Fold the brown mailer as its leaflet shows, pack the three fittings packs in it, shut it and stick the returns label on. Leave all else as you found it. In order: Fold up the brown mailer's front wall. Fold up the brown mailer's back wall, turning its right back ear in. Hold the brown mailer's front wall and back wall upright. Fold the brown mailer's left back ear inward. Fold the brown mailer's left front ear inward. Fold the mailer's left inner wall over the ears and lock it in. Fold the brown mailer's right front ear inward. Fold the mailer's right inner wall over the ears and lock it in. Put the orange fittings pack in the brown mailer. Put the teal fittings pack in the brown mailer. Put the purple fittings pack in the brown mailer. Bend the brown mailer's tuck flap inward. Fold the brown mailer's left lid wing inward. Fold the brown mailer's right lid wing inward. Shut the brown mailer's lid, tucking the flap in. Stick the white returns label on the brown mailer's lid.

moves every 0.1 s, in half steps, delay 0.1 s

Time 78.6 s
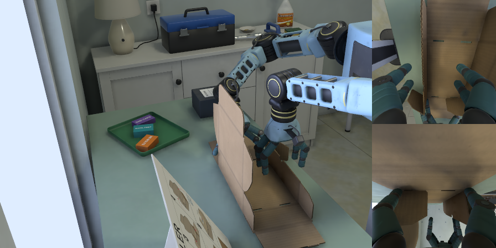C527 R534657501517564425597500523112t518433629i519565631m481582621r481407614e569607602 L553640459499600505403500477083t519550631i519450631m481450631r481550631e599572392

L532492367522500504500
L530494377520500504500e621526418
L524496396517500504500
L517498433
L508500465506500500500
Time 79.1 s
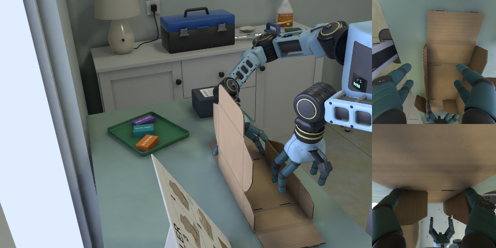C527 R534657500517564425597500523112t518433629i519565631m481582621r481407614e569607602 L558639437495598518403500477084t519550631i519450631m481450631r481550631e618577378

hold
L502500496
hold
hold
Rt500499500m500503498r500505504
hold
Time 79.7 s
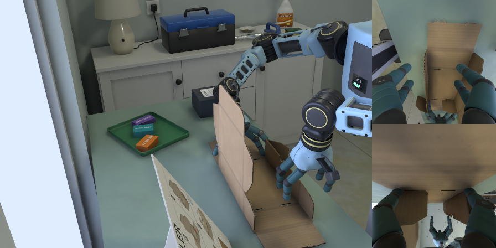C527 R534658500517564425597500523112t518433629i519565631m481582621r481407614e569607602 L559639433495598521403500477084t519550631i519450631m481450631r481550631e623578376

Rm500503498
Rr500504503
Rt501500500r500503503
Rm500498501r500502502
hold
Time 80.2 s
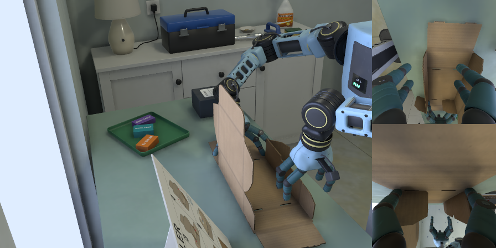C527 R534658500517564425597500523112t518432629i519566630m481586619r481407614e569607602 L559639433495598520403500477084t519550631i519450631m481450631r481550631e623578376

hold
hold
hold
L488506475510502502500
L474514454518502505500
L454522439522502507500
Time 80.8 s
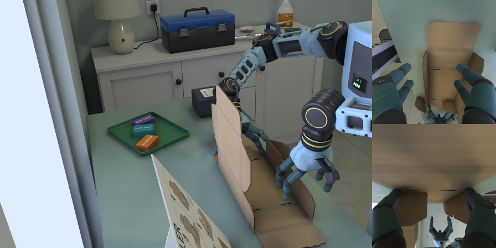C527 R534658500518564425597500523112t518432629i519565630m481585619r481406613e569607602 L559639432495598521403500478084t519550631i519450631m481450631r481550631e623578375

L439528440521502505500
R501508499m500498502 L421532453
Rm500496502 L409534467
Rm500495503 L420538484
L439542496
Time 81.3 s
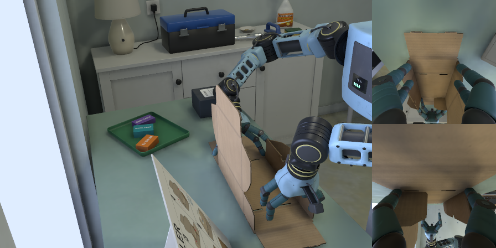C527 R534658500518564425597500523112t518432629i519565630m481585619r481406613e569607602 L544645422494594534402501479084t519550631i519450631m481450631r481550631e617584377

Rm500495503 L470552512500500503500
L493558522
L520550533498500504500e501510499
L538534541498500507500e514502492
L549520553498500507500e520496489
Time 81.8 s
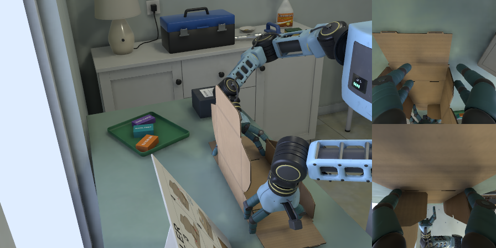C527 R534658500518564425597500523112t518432629i519565630m481584620r481406613e569607602 L539654424493594534402500479084t519550631i519450631m481450631r481550631e613586379

L548510567500498508500e513496493
L534506581500492508500e499492501
L516502591500484508500
L496502590498480507500r500497500
L481500583500480506500
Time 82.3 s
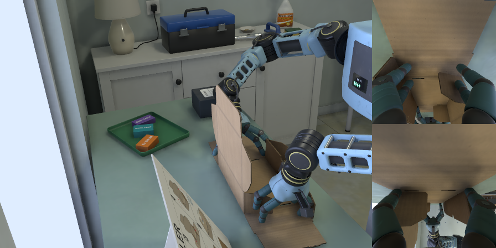C527 R534658500518564425597500523112t518432629i519565630m481584620r481406613e569607602 L547657437486594532403494475084t519550631i519450631m481450631r481551631e615585378

L469500567500486503500
L463500551500492503500
L468500530
L484496515
L511484498501502499500r500502500
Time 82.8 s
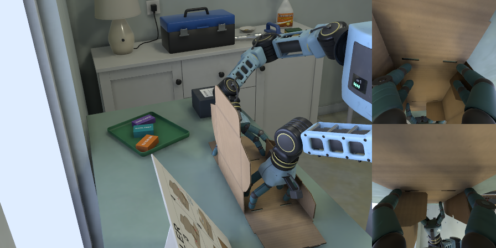C527 R534658500518564425597500523112t518432629i519565630m481584620r481405613e569607602 L540657450481594529406491466084t519550631i519450631m481450631r481548631e605584384

L535466484500506497500
L548444467498512491500r500503500
L550428454493518487500r500503500
L549424447489520483500r500503500
L552432447487518480500
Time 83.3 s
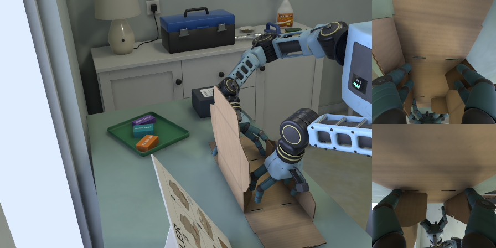C527 R534658500518564425597500523112t518432629i519566630m481584620r481405612e569607602 L547648446486595529404495472083t519550631i519450631m481450631r481550631e612581380

L566450450485514475500
L585468451484510471500r500499500
L604484450483506467500r500499500e540488482
L617494449483504464500e549488479
L616502461486504467500e546494482
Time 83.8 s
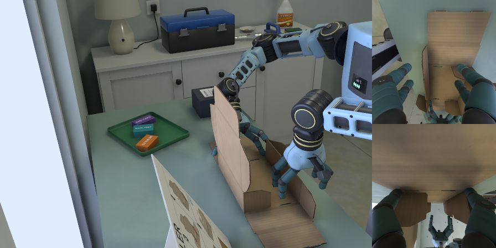C527 R534658500518564425597500523112t518432629i519566630m481584620r481405612e569607602 L560640437503598521402507479083t519550631i519450631m481450631r481551631e618578377

L610512475490502471500e540508485
L592522491492502477500e533512486
L575530502498502483500
L549524506
L527514505500500494500
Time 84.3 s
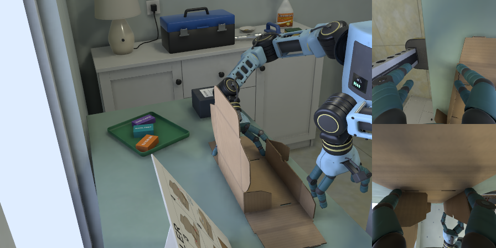C527 R534658500518564425597500523112t518432629i519566630m481584620r481405612e569607602 L582643432521597514405524480083t519550631i519450631m481450631r481550631e627579374

hold
hold
L501500499
hold
L499512501
L496532504
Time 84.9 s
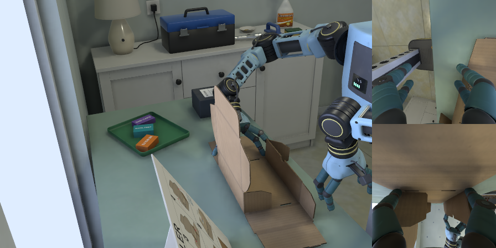C527 R534658500518564425597500523112t518432629i519566630m481584620r481405612e569607602 L584645432523596514405525480083t519550631i519450631m481450631r481550631e627580374

L486544508
L470538509
L453526511500500500500
L439512516
L432504530500502500500
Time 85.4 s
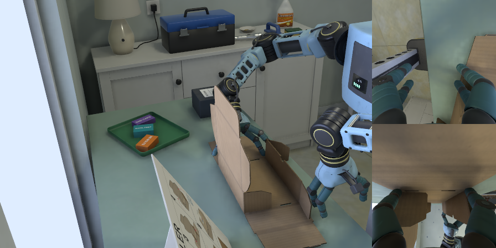C527 R534658500518564425597500523112t518432629i519566630m481583620r481405612e569607602 L579651434523596514406526480083t519550631i519450631m481450631r481550631e620581376

L436502551500508500500
L450500570500514500500
L471500581500522500500
L493500580501522501500e440492544
L510500573501518501500
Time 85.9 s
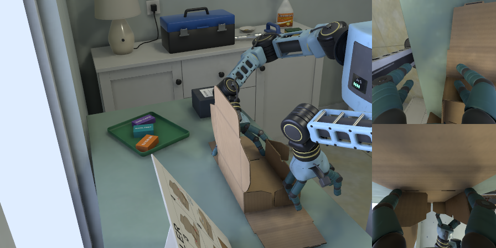C527 R534658500518564425597500523112t518432629i519566630m481583620r481405612e569607602 L568652443525596512405527486083t519550631i519450631m481450631r481550631e607580383

L518498554
L516498535
L501490510501500501500
L482474487501494501500
L470454468500490500500
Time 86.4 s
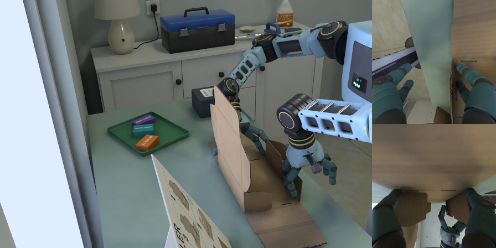C527 R534658500518564425597500523112t518432629i519566630m481583620r481405612e569607602 L570651453525596511404526493083t519550631i519450631m481450631r481552631e601579388

L471436456500484500500r500497500
L475432452503490503500
L479440457505504509500
L478458461509528519500r500499500
L473476462514554530500
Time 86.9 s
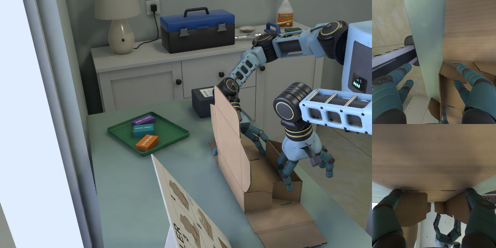C527 R534658500518564425597500523112t518432629i519566630m481583620r481405612e569607602 L564640446523596513404524488083t519550631i519450631m481450631r481550631e605576385

L470492465518574538500r500501500
L469500466518584540500e538514473
L470504468518586540500
L470504468518586540500
L470504468518586540500
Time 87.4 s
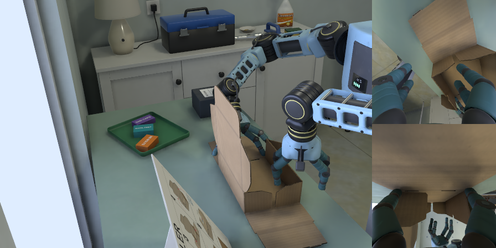C527 R534658500518564425597500523112t518432629i519566630m481583620r481405612e569607602 L558638439507598518406500535083t519550631i519450631m481450631r481550631e613578380

L470506468520584542500
L469506466521586543500
L468510459522590545500
L472514452522584542500
L480520443523568536500
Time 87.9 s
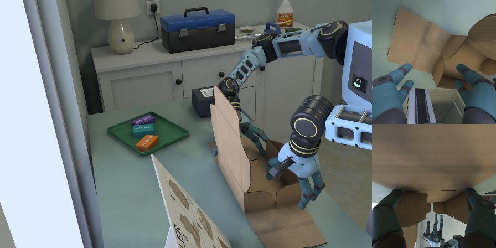C527 R534658500518564425597500523112t518432629i519566630m481583620r481405612e569607602 L551639433494594532446470579083t519550631i519450631m481450631r481550631e620584376

L493526436523548528500
L504532425523526519500
L512536421522512512500e547520486
L516538420521504508500e544516489
L515532434517502506500e531510493
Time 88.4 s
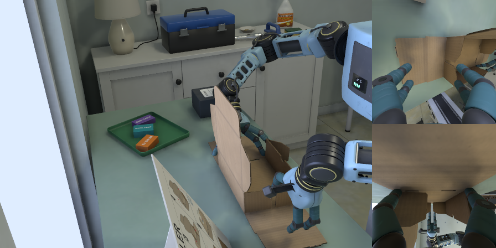C527 R534658500518564425597500523112t518432629i519566630m481583620r481405612e569607602 L550645418489585551482448583083t519550631i519450631m481450631r481550631e631590372

L510520458
L506510480504500502500
hold
hold
hold
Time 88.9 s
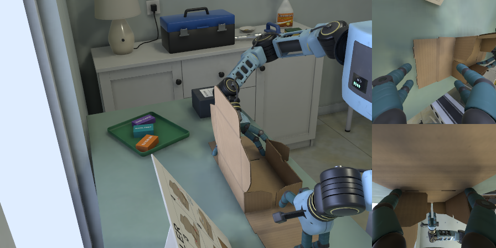C527 R534658500518564425597500523112t518432629i519566630m481583620r481405612e569607602 L551648412488582556483442580083t519550631i519450631m481450631r481550631e633591372

hold
hold
L500498503
L498498504
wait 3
L500504500t500494500i500506500m500506500r500493500
L501510499t500488490i500512489m500512489r500487489
